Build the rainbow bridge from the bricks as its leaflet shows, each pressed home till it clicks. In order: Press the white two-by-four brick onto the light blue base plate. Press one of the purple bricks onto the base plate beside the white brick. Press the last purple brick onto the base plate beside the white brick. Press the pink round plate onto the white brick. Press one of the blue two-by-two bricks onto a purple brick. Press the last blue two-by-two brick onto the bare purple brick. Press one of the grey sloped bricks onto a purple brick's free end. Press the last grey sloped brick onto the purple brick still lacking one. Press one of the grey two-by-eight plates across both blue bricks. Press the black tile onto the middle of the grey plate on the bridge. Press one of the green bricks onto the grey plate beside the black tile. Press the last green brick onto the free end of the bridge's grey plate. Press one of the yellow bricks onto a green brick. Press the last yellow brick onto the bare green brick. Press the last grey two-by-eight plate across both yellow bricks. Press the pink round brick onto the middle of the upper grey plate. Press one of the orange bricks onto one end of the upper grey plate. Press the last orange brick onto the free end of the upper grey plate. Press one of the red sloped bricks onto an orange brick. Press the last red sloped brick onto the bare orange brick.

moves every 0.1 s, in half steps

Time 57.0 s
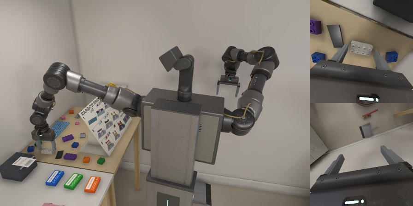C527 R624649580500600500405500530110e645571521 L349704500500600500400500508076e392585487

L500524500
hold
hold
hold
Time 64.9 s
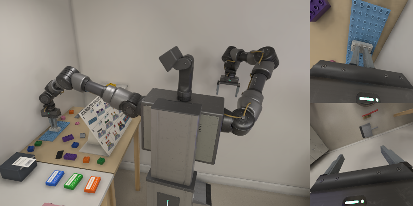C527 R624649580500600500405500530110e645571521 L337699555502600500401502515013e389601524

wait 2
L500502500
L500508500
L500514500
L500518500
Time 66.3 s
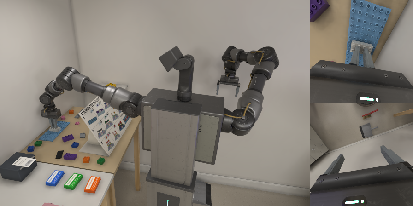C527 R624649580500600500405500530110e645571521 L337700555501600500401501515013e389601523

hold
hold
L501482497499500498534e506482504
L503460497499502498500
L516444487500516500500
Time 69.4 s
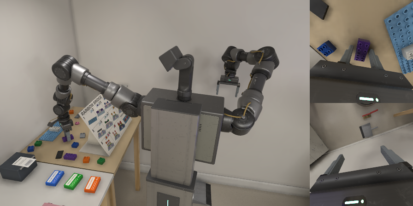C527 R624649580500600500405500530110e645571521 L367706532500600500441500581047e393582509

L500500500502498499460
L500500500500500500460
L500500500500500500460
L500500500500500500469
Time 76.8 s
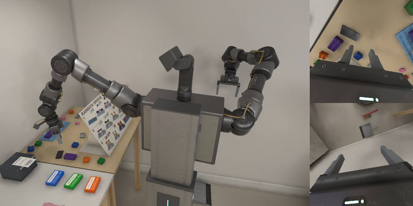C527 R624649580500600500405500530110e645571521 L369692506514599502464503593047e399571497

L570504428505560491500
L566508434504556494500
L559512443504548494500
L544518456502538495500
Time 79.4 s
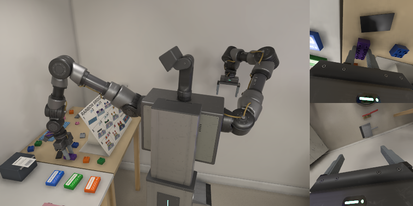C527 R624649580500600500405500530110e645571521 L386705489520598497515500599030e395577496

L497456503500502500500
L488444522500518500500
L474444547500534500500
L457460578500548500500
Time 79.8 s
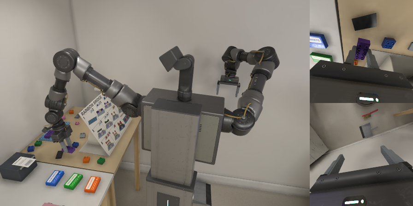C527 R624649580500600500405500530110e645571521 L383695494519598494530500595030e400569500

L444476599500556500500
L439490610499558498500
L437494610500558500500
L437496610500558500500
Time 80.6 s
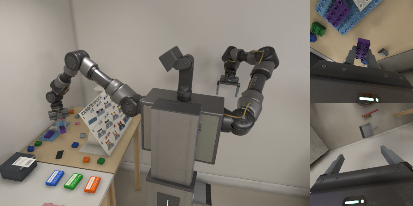C527 R624649580500600500405500530110e645571521 L358692538510598481589499545030e402578530

L436498611501558502500
L438498612501558502500
L439500610502556499500
L445504598502552499500
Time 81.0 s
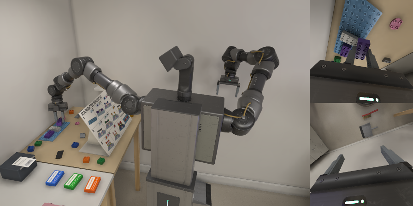C527 R624649580500600500405500530110e645571521 L346691560503598479600499508030e403590545

L452512583503544501500
L464520558501534502500
L477522538501524502500
L490516517
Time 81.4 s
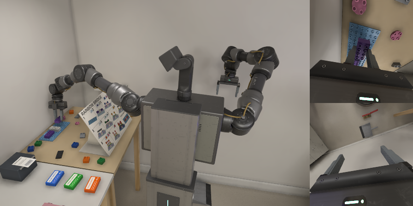C527 R624649580500600500405500530110e645571521 L340695571497598479599500486030e402603551

hold
hold
L502498499500502500500
hold
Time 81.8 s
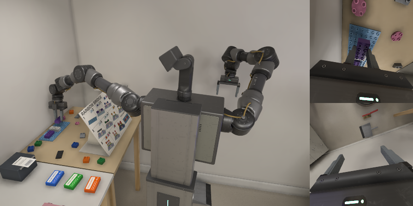C527 R624649580500600500405500530110e645571521 L340696571497598479599500485030e402604551

L500500500500500500500
L500504500
L501510502
L502516504
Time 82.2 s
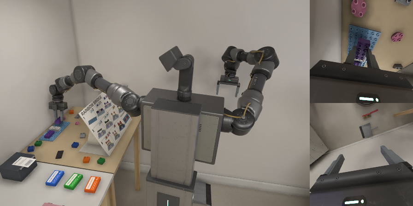C527 R624649580500600500405500530110e645571521 L340697571497598479599500485030e402604551

L502522504
L500524500
L500522500
L499518498
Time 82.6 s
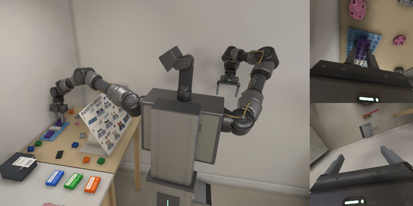C527 R624649580500600500405500530110e645571521 L340701571497598479599500485030e401608552

L500512500
L499508498
L497504499
hold
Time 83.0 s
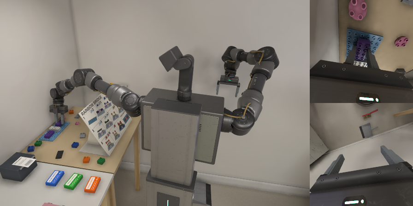C527 R624649580500600500405500530110e645571521 L339703571497598479599500485030e401609552

L501500497
L503500497
L504500500
hold
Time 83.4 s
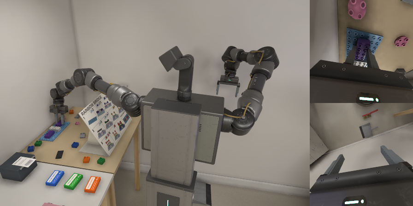C527 R624649580500600500405500530110e645571521 L340703571497598479599500485030e401609552

L499500503
hold
L498502501
L499506498
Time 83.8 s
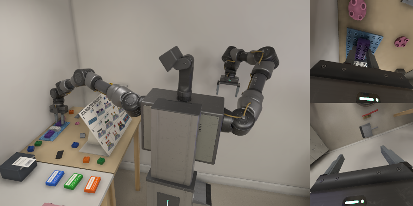C527 R624649580500600500405500530110e645571521 L340703571497598479599500485030e401609552

L501514497
L500522496
L500528496
L500532496501500497500
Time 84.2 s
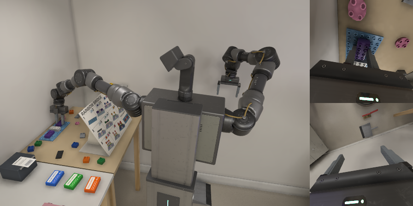C527 R625649579500600500405500530110e645571521 L340704571496598480599501485031e401610552

hold
L500522496
L500512496
L501506497
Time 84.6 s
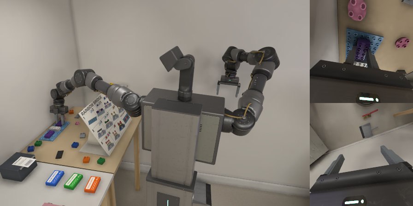C527 R625649580500600500405500530110e645571521 L340704571496598480599501485030e401610552

L501504497499500498500
L501502497
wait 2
L499502498499500498517
hold
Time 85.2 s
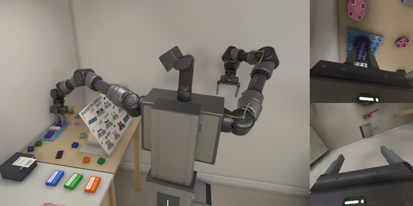C527 R624649580500600500405500530110e645571521 L340704571497598480599500485030e401610552

hold
hold
hold
hold
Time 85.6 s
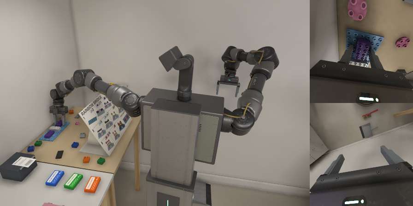C527 R624649580500600500405500530110e645571521 L340704571497598479599500485047e400610552

L502486499
L502466499
L503452503502510499500
L508450503504528498500
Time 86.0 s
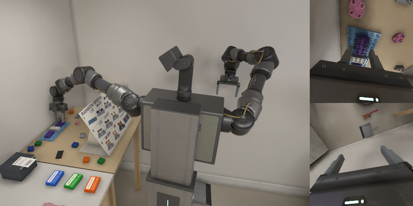C527 R624649580500600500405500530110e645571521 L340698571497598480598499481047e401606552

L519458505505544496500
L535468511506556493500
L547480515508562492500
L554490516508564492500
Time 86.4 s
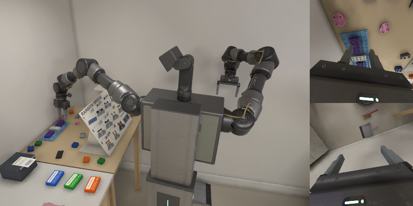C527 R624649580500600500405500530110e645571521 L347692573494599487584497445047e406594553

L557496518508562492500
L557498518507562491500
L557502518509562490500e533480523
L556508516509562490500e531486524
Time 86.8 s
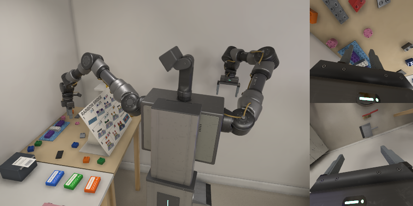C527 R624649580500600500405500530110e645571521 L358692577496600494553497415047e413588557

L552512515508558492500e525492520
L542516513506550493500
R500500500 L530518509505540496500
L519520505505532496500
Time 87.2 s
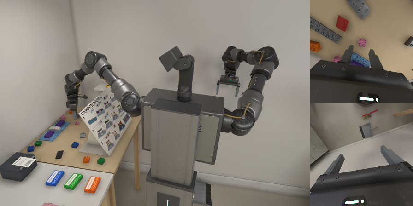C527 R624649580500600500405500530110e645571521 L366696579498600499523500403047e417587560

L510516502503520497500
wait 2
L500500500500500500500
hold
L499502498
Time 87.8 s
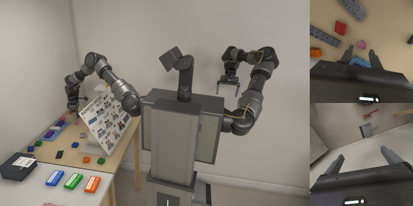C527 R624649580500600500405500530110e645571521 L367697579500600500516500401047e417589561

L499516498
L501532497
L501542497
L501540497500498500500
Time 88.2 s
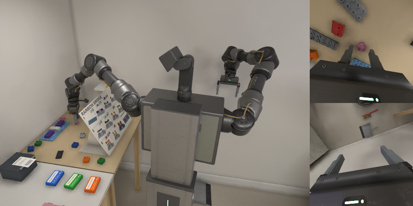C527 R624649580500600500405500530110e645571521 L367702579500600500516500401047e416592562

L499530498
L501520497
hold
L502504499
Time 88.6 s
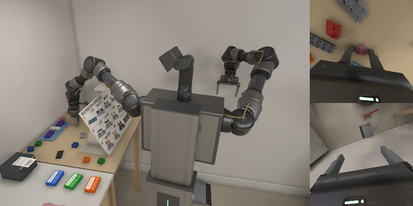C527 R624649580500600500405500530110e645571521 L367707579500600500517500401047e414595562

L500500500
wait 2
L500500500500500500460
L500500500500500500460
L500500500500500500460
hold
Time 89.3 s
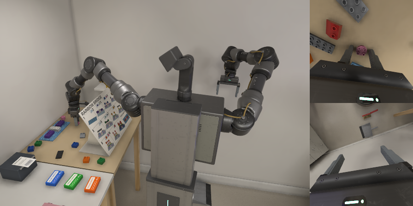C527 R624649580500600500405500530110e645571521 L367707579500600500517500401047e414595562

hold
hold
L500498500500500500462
hold
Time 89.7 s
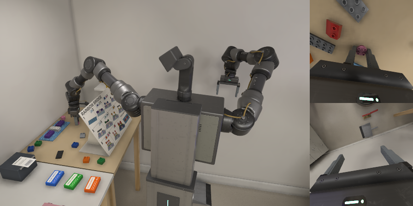C527 R624649580500600500405500530110e645571521 L367707579500600500517500401030e414595562

L500488500
L500470500
L492452492500504500500
L479442481500510500500
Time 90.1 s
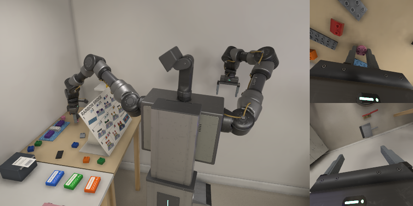C527 R624649580500600500405500530110e645571521 L366701578500600500515500401030e415592561

L459448463500518500500
L434462445500522500500
L417478435499524498500
L411488431499524498500
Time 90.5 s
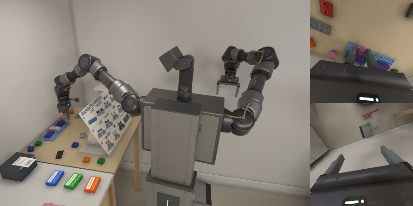C527 R624649580500600500405500530110e645571521 L353694568501600500501500400030e410590554

L414496434500522500500
L426504442501520502500
L445512456501516502500
L464520471498512501500
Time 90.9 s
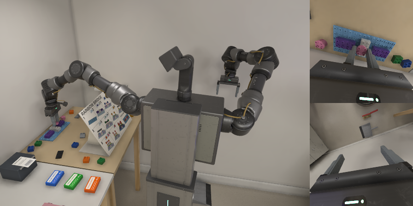C527 R624649580500600500405500530110e645571521 L339695557500600500488500401030e399597544

L481520484498508501500
hold
hold
hold
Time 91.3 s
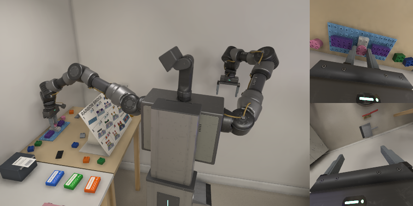C527 R624649580500600500405500530110e645571521 L338697556500600500485500401030e397600543

hold
L499500498
L499504498
L499510498
